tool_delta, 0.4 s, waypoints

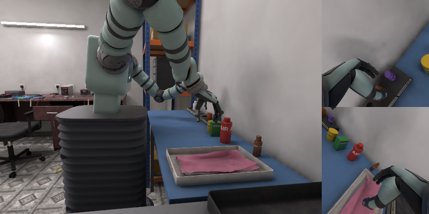R 170 157 588, 0 100 0, 100 0 8, 49, tips 12 9 104, 18 70 105, 4 70 105. L 310 197 1009, 0 100 1, -100 0 -2, 43, tips 12 -12 105, 18 -67 106, 3 -67 106. Base. Camera 308, 0 19 98, 100 -1 0

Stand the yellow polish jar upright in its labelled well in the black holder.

R500500500500500500501t500500500i500500500m500500500 L565517502500500517509t500504500i500496500m500496500 B500500500
